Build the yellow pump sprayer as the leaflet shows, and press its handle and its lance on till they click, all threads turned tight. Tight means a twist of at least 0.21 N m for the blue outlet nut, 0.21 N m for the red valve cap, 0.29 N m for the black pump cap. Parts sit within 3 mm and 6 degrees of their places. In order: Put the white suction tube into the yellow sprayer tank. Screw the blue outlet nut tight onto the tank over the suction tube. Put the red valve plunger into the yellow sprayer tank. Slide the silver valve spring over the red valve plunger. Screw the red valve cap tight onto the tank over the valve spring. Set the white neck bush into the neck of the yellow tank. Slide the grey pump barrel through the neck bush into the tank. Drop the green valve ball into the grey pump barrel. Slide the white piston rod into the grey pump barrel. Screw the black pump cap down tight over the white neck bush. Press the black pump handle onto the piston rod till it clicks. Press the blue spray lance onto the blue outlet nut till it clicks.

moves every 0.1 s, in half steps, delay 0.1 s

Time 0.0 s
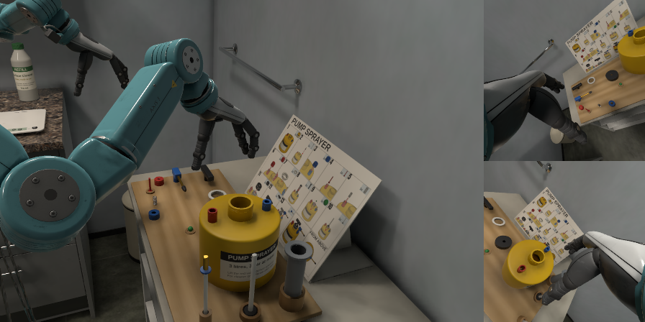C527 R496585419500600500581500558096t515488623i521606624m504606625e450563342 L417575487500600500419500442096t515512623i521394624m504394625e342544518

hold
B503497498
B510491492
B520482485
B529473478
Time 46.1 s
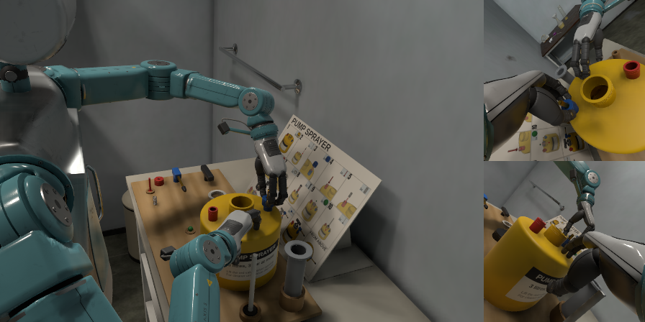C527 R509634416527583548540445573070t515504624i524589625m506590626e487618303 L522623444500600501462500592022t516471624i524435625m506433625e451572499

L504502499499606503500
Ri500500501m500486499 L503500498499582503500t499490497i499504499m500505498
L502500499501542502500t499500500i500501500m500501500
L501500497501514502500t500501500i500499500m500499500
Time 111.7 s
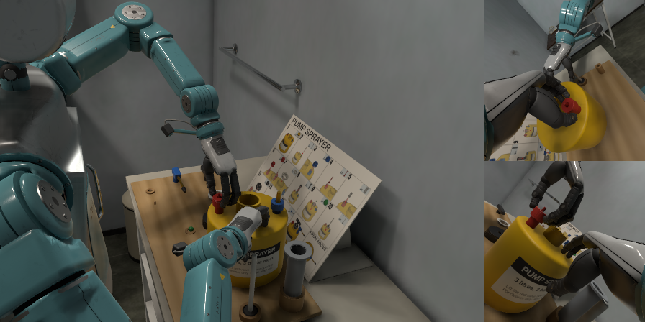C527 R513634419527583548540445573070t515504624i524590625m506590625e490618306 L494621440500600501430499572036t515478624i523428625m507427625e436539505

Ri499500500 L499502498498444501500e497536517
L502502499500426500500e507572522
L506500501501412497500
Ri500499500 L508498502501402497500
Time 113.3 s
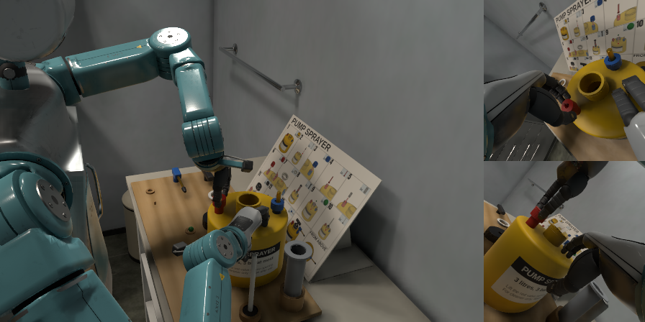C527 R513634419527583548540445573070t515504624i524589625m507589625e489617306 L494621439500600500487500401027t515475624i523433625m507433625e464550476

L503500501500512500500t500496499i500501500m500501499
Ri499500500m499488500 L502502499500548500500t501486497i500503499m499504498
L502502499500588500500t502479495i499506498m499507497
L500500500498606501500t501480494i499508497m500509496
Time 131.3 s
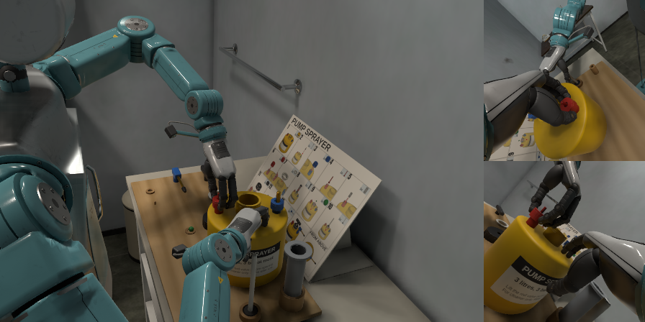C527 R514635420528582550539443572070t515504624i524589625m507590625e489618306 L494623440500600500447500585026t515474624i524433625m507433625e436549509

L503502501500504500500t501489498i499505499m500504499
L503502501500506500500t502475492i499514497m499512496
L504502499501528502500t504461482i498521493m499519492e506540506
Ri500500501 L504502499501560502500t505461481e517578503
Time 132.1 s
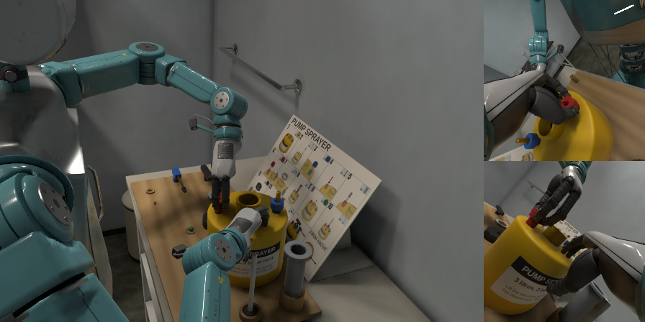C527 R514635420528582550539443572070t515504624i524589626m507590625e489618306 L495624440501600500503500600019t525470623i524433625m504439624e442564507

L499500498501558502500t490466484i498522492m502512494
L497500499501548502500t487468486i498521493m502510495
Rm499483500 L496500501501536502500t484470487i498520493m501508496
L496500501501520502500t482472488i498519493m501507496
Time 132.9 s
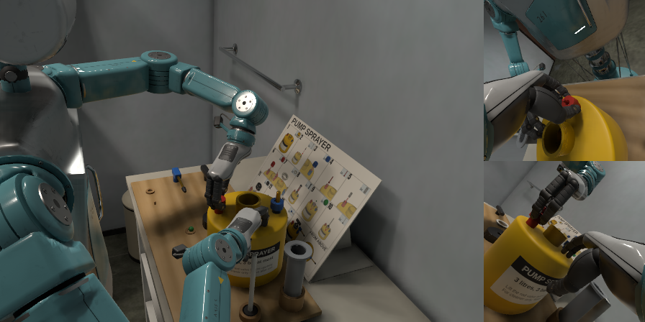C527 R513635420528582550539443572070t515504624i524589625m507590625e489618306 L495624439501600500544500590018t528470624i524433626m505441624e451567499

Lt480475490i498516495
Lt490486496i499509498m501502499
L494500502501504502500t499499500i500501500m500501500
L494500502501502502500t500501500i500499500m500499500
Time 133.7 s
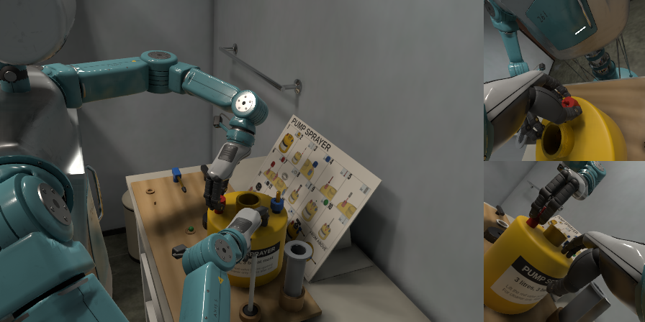C527 R513635420528582550539443572070t515504624i523589626m506590625e489618306 L495624439500600500544500590024t529473624i524430626m505438624e451567499

R501516497 L502502503500498500500t489508500i500495499m501486500
R501504497 L503502501500498500500t489506501i500498500m502488501
R501494494 Lt492502500m502496501
R499486491 Lt496500500m501501501
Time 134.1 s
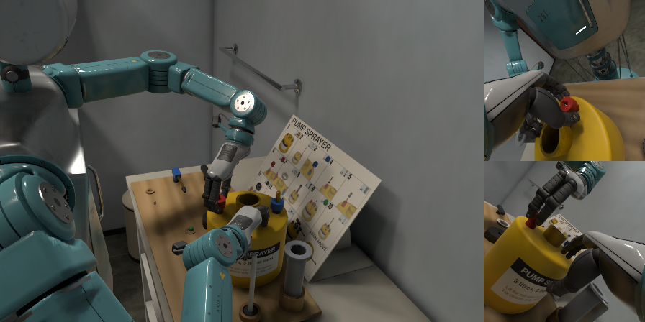C527 R513633420527584547540446574067t515504624i523589626m506583626e491617306 L494624439500600500542500591041t518481625i524425626m506424625e451567500

R497482492i500501500m500490499 Lt498499500
R498484497m500497500 L501500502
Rm501511501 Lt499500500
Rm501514501
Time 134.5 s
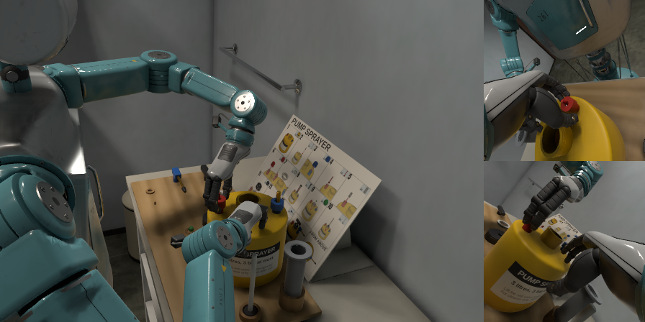C527 R513630418526585546541447575062t515504624i523589626m506574625e492616306 L495624439500600500542499591039t516480624i524426626m506426625e451567500

Rm501513500
hold
R500500500
hold
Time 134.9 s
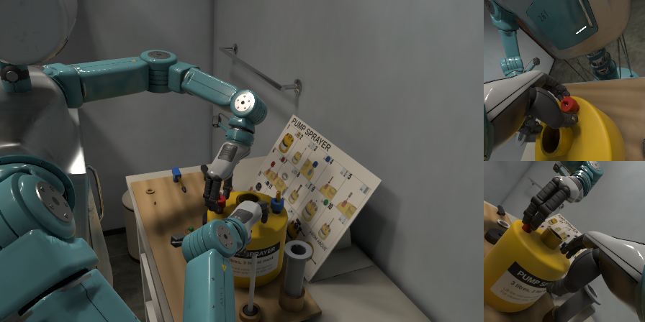C527 R513630418526585546541448575070t515504624i523589626m507589625e493615306 L495624439500600500542499591039t516480624i524426626m506426625e451567500

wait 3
L499500498
hold
hold
L500502500
hold
hold
L500478500e497482502
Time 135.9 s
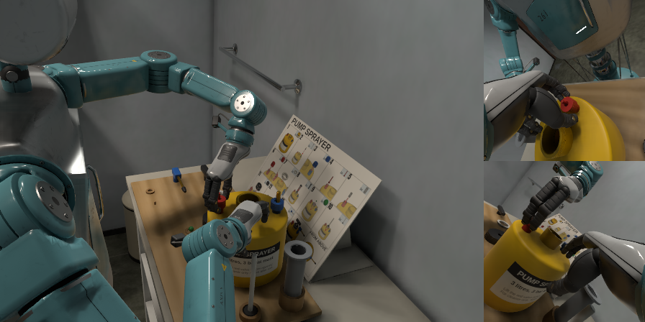C527 R513630418526585546541448575070t515504624i523589626m507589625e493615306 L494624439500600500542499591039t516480624i524426626m506426625e451567500

L500454500500498500500t500502500i500498500m500497500e497470502
L498442504500496500500t500508500i500492500m500492500e493468504
L499444513498490501500t500513500i500487500m500486500e486474512
L497464538498476501500t500515500i500485500m500485500e467482529
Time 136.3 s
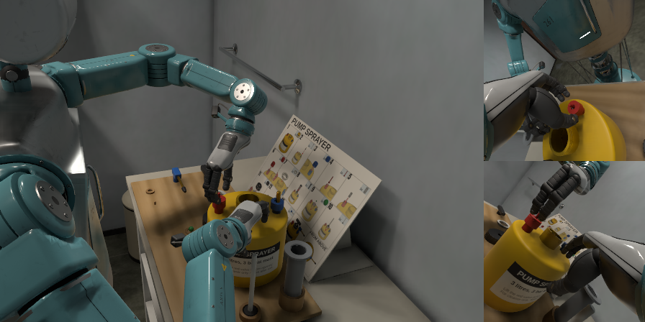C527 R513630418526585546541448575070t515504624i523589626m507589625e492615306 L494614440501600500540499592048t515484624i524421626m506421625e449560501

L494490564500460500500
L493514584500448500500
L494532595500440500500
L494542600500440500500e417516548
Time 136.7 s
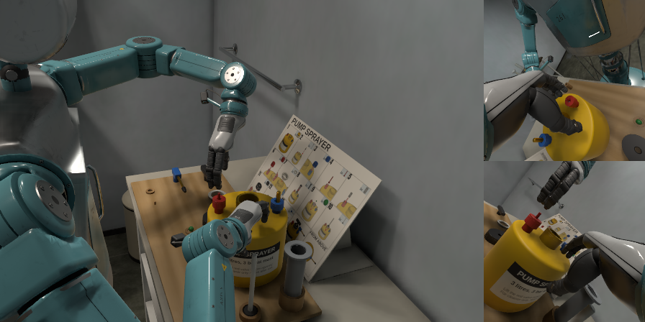C527 R513630418525585546541448575070t515504624i523589626m507589625e492615306 L493613454500600500509500600073t515497624i524409626m507409625e434561512

L493546601500444500500e420512539
L492546599500446500500e425514531
L492548599500446500500e432516524
L493548601500446500500
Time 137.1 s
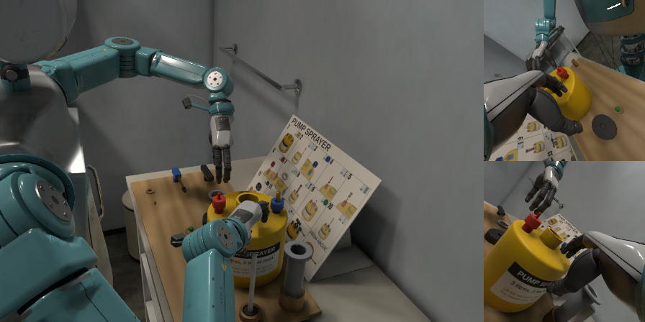C527 R513630418525585546541448575070t515504624i523589626m507589625e492615306 L492623476500600500467500594074t515497624i524409626m507409625e418564519

L493548601500446500500
L492552597500442500500
L493560594502440499500
L494570581502444499500
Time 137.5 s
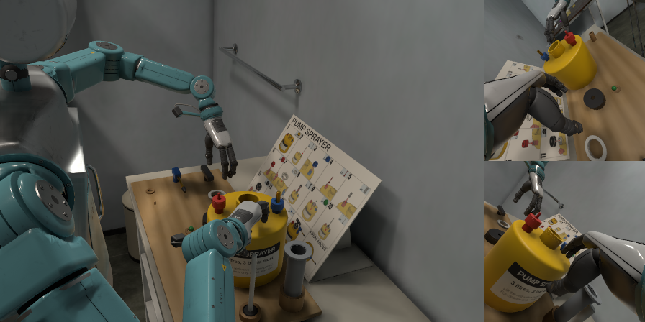C527 R513630418525585546541448575070t515504624i523589626m507589625e492615306 L490633495500600499435500576074t515497624i524409626m507409625e408568521

L497580567502450499500e484516501
L497586545500460500500e502516499
L499582527500470500500
L501564512502482499500
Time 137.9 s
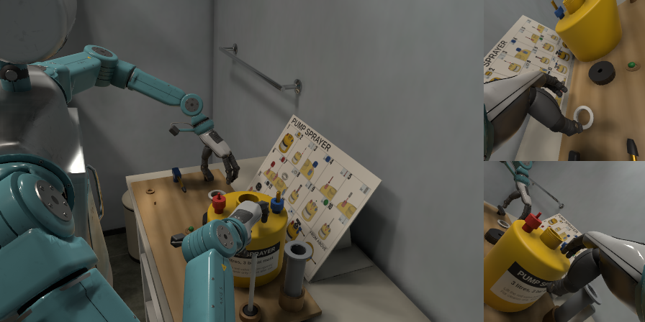C527 R513630418526585546541448575070t515504624i523589626m507589625e492615306 L489649510500600499412500547074t515497624i524409626m507409625e404571522

L499542503502492499500
L501520497
L501508497
L500502500
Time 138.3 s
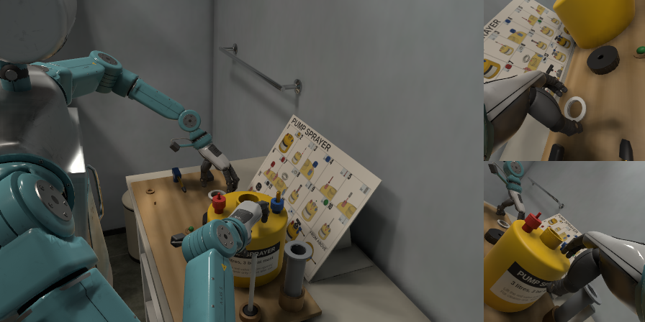C527 R513630418526585546541448575070t515504624i523589626m507589625e492615306 L489659511500600500408500539074t515497624i524409626m507409625e406575521

hold
hold
hold
L500510500
L500520500501500502500
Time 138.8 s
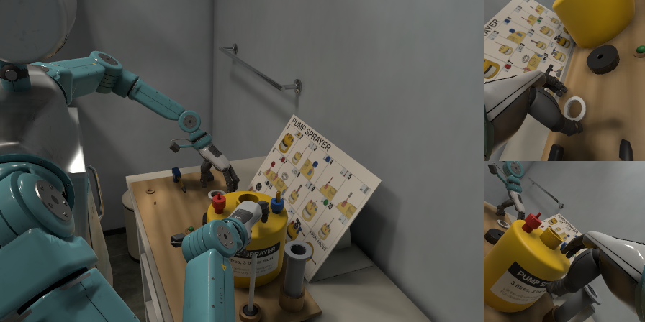C527 R513630418526585546541448575070t515504624i523589626m507589625e492615306 L489659511500600500408500539074t515497624i524409626m507409625e406575521

L500524500
L500520500
L500510500
L500504500
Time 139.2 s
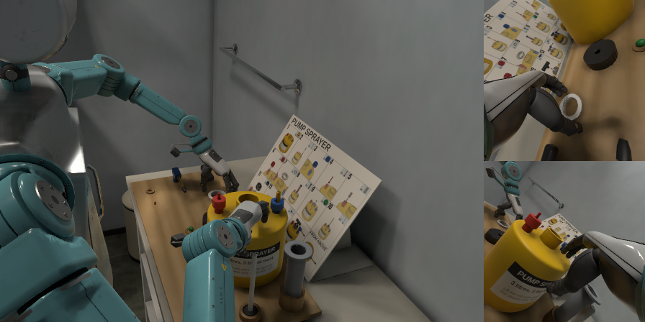C527 R513630418526585546541448575070t515504624i523589626m507589625e492615306 L489664511500600500408499539074t515497624i524409626m507409625e408577521

hold
Lt500496500i500501500m500503500
Lt500491500i500507500m500508500
Lt500487500i500510500m500512500
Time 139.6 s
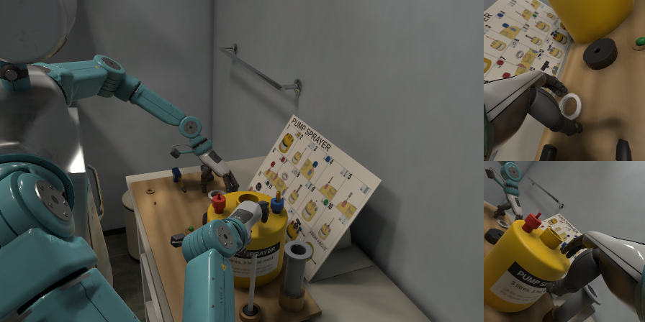C527 R513630418526585546541448575070t515504624i523589626m507589625e492615306 L489664511500600500408500539071t515496624i524409626m506410625e408578520

Li500510500m500511500
Lt500496500i500504500m500505500
Lt500502500i500504500m500500499
Lt500498500i499501500m500502500
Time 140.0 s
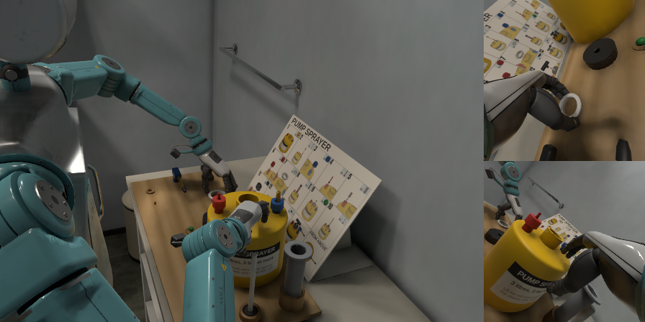C527 R513630418526585546541448575070t515504624i523589626m507589625e492615306 L489664511500600500408500539054t516488624i524418626m506419626e408578520

Lt500493499i499502499m500504499
Lt500488499i499503499m500506499
hold
Lt500489499i500505500m500507499
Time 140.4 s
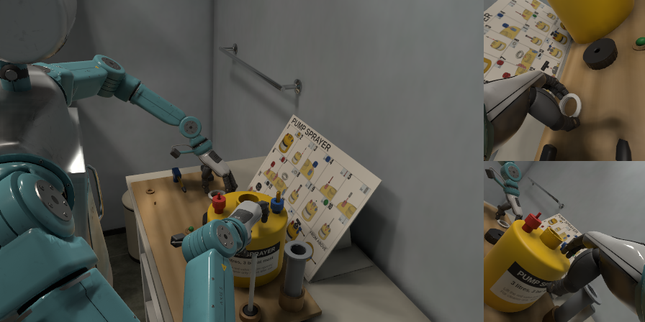C527 R513630418526585546541448575070t515504624i523589626m507589625e492615306 L489664511500600500408500539052t515487624i524419625m506420625e408578520

Lt500489499
hold
L500498500
L500482500
L500462500
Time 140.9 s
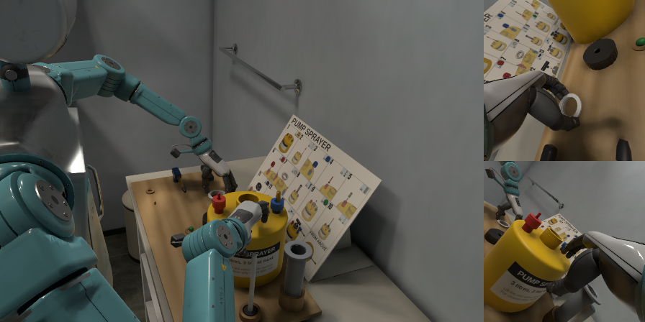C527 R513630418526585546541448575070t515504624i523589626m507589625e492615306 L489663511500600500408500539045t515482624i524422625m506423625e407577521

L501438497t500491499i500506499m500505499
L503420493500498500500t500506501i500499500m500497501
L504412485e482458505
L504442485
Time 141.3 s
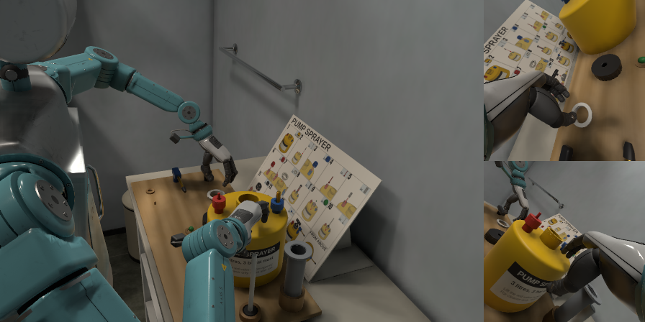C527 R513630418526585546541448575070t515504624i523589626m507589625e492615306 L490647510500600501408500538041t515480624i524424625m506424625e403570522

L502480492
hold
hold
L499514503t500504500i500497500m500497500
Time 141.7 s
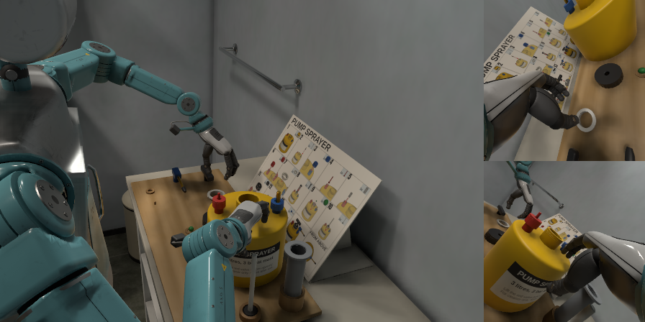C527 R513630418526585546541448575070t515504624i523589626m507589625e492615306 L490644509500600501408499538045t515483624i524423625m506423625e403568522

L498530504t500509500i500491500m500491500
L497538507t500514500i500486500m500486500
L497538507i500489500
L499536506
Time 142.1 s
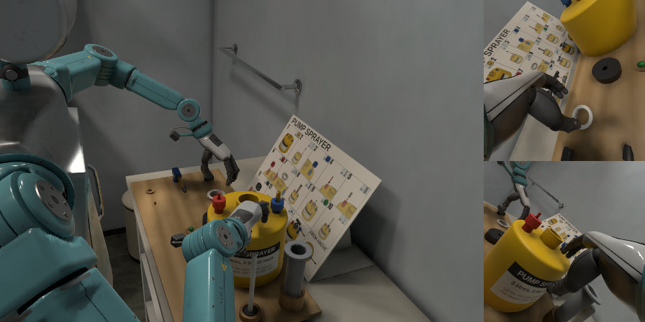C527 R513630418526585546541448575070t515504624i523589626m507589625e492615306 L489650510500600501408499538066t515493625i524412625m506413626e404570522

L497536507
L497532507
L498528504
L498516501
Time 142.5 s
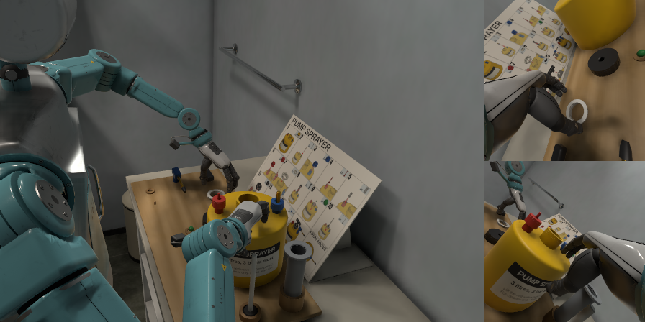C527 R513630418526585546541448575070t515504624i523589626m507589625e492615306 L489658511500600500408499538074t515498625i524409625m506409625e405574521

L501506502499500498500
L501500502
hold
hold
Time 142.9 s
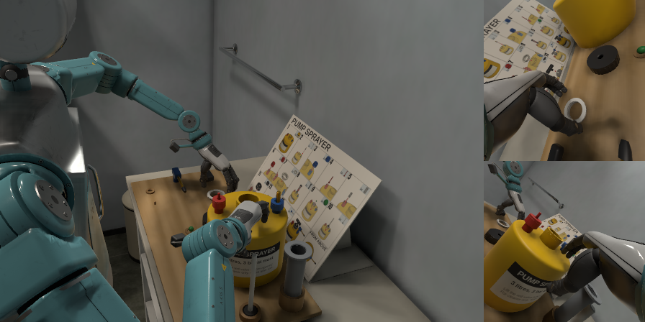C527 R513630418526585546541448575070t515504624i523589626m507589625e492615306 L489659511500600500408500538074t515498624i524409625m507409625e406575521

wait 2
L498510501
L495522503
L497526502
L498522501
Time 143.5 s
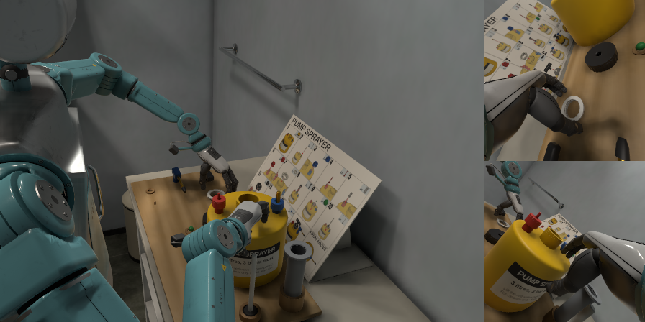C527 R513630418526585546541448575070t515504624i523589626m507589625e492615306 L488662511500600500408500538074t515498624i524409625m507409625e406576521

L500512500
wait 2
Lt500497500i500503500m500503500
Lt500492500i500509500m500508500
Lt500488500i500512500m500512500
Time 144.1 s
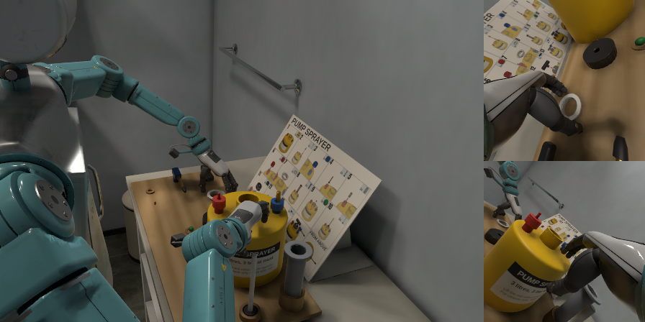C527 R513630418526585546541448575070t515504624i523589626m507589625e492615306 L488664512500600500408500538069t515496625i524412625m506411625e407578521

Lt500489500i500511500m500511500
Lt500498500i500501500m500501500
Lt500494500i500502500m500502500
Lt500489499i500504500m500503499
Lm500505499
Lt501488498i499508499m500507498
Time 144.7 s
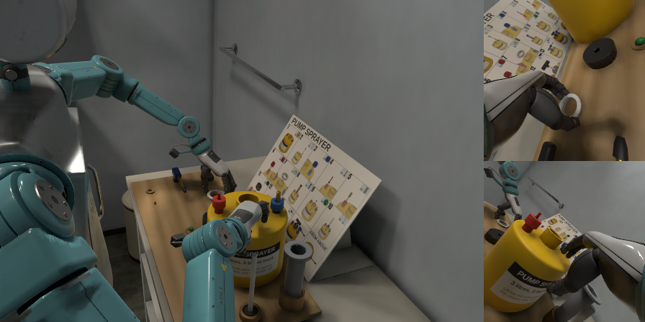C527 R513630418526585546541448575070t515504624i523589626m507589625e492615306 L488664512500600500408500538052t515487625i524419626m506419625e407578521

Lt501489499
Li499508499m500507499
Lt501488499
hold
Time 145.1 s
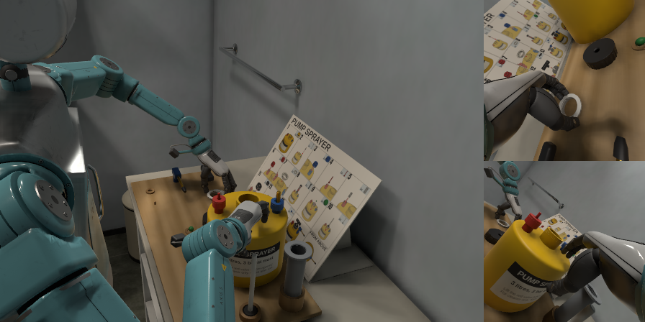C527 R513630418526585546541448575070t515504624i523589626m507589625e492615306 L488664511500600500408500538051t515487624i524421625m506421625e407578521

L500498500
L500480500
L501458497e496472505
L504434488t500490499i500505500m500505500e487460506
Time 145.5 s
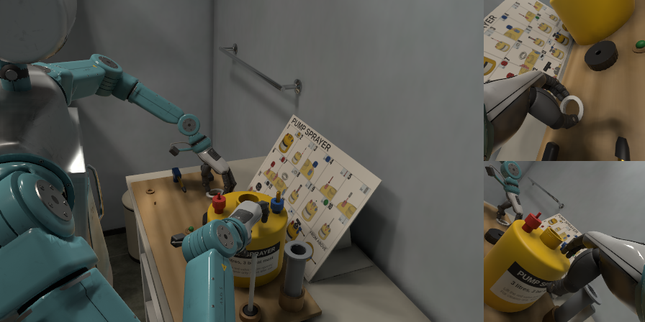C527 R513630418526585546541448575070t515504624i523589626m507589625e492615306 L488660511500600500408500539036t516477624i523427625m506426624e406575521

L508414476498498501500t499507501i501496501m500497501
L513412458
L511446466501498502500
hold
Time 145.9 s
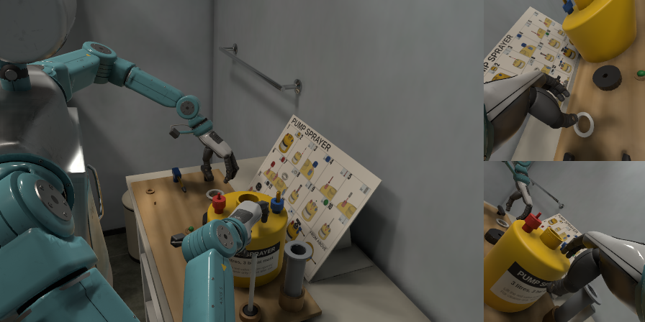C527 R513630418526585546541448575070t515504624i523589626m507589625e492615306 L491644505500600500407500537044t515483624i524423626m507423625e404568522

L501500497
hold
hold
L497516507t500503500i500497500m500497500
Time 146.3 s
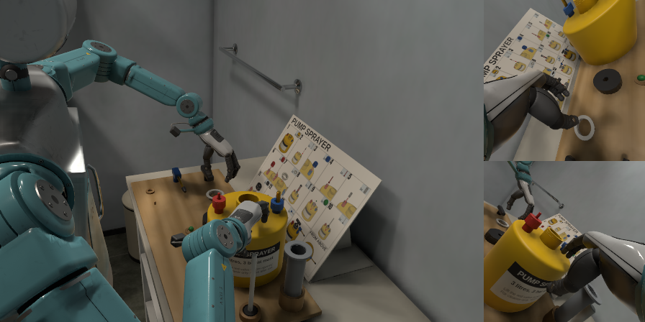C527 R513630418526585546541448575070t515504624i523589626m507589625e492615306 L491644504500600500407499537046t515484625i524423626m507423625e404568522

L494530516t500509500i500492500m500491500
L492538520t500514500i500486500m500486500
L492538517
L492538517
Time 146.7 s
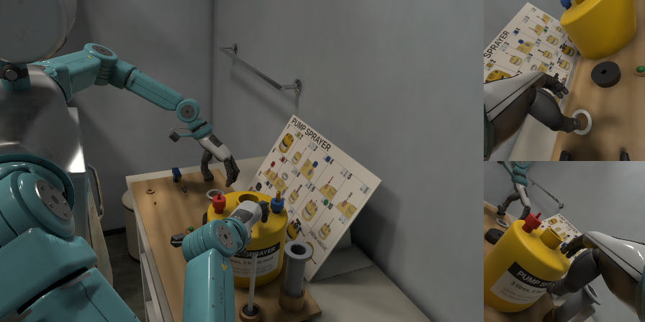C527 R513630418526585546541448575070t515504624i523589626m507589625e492615306 L489650507499600500407500537066t515493625i524413626m507412625e404570522

L493538519
L492534517
L493528514
L497516509
